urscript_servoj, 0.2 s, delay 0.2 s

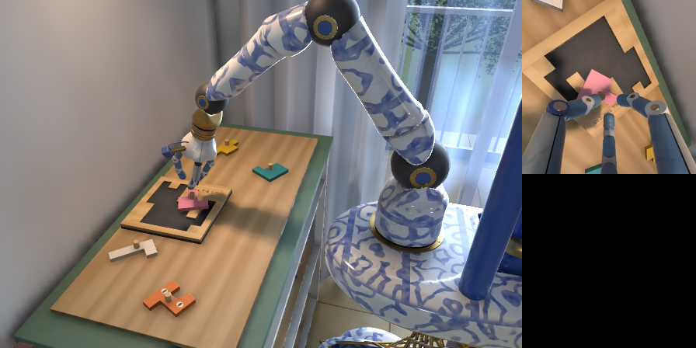R joints -5 29 -13 105 12 28 51, 594 -47 100, 33 -3 -94, 39 -91 17, 28, tips 0 -22 146, 19 11 147, -19 11 147. Torso joints 523. Base. Camera 162 789 729, 23 -80 -56, -96 -27 -2
servoj([-0.0896, 0.5050, -0.2201, 1.8282, 0.2125, 0.4899, 0.8829])
rq_move(206)
set_thumb([0.000, -0.022, 0.146])
set_index([0.019, 0.011, 0.147])
set_middle([-0.019, 0.011, 0.147])
set_torso([0.523])
set_base([0.000, 0.000, 0.0000])

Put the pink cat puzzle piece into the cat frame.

servoj([-0.0844, 0.5360, -0.2063, 1.8480, 0.2260, 0.4390, 0.8739])
rq_move(211)
set_thumb([0.000, -0.020, 0.147])
set_index([0.016, 0.009, 0.147])
set_middle([-0.016, 0.009, 0.147])
set_base([0.000, 0.000, -0.0001])
